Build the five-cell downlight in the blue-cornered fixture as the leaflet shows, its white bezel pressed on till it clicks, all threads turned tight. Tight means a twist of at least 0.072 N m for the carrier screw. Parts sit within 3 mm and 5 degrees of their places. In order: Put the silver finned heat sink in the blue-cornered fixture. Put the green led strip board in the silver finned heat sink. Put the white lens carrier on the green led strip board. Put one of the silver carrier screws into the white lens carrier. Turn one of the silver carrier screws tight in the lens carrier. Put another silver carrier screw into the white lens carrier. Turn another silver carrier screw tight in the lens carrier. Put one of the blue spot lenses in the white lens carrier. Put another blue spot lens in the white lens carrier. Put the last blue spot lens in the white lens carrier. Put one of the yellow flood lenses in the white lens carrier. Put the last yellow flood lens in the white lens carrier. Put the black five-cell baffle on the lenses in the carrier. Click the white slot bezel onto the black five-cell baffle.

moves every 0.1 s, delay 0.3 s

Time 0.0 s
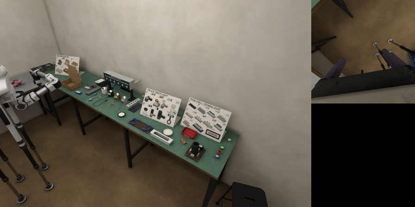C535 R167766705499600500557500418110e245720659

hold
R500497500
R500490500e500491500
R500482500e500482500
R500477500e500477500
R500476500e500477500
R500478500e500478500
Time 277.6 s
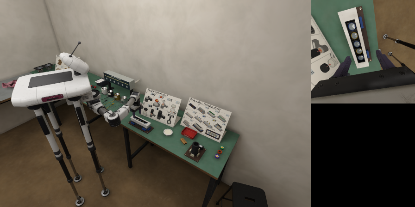C535 R453774594499600498441498420075e417720511

hold
hold
hold
hold
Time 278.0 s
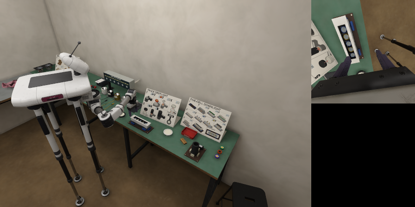C535 R448764587500600498441498420075e409717507

hold
hold
hold
hold
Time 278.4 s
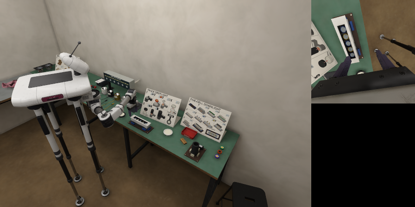C535 R448764587499600498441498420075e410717507

hold
hold
hold
hold
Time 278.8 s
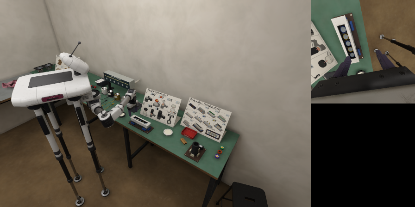C535 R448764587499600498441498420075e410717507

hold
hold
hold
hold
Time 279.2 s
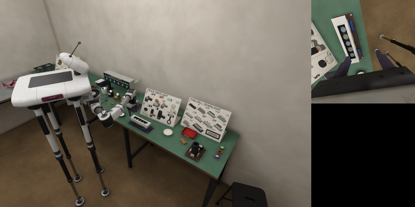C535 R448764587499600498441498420075e410717507

done
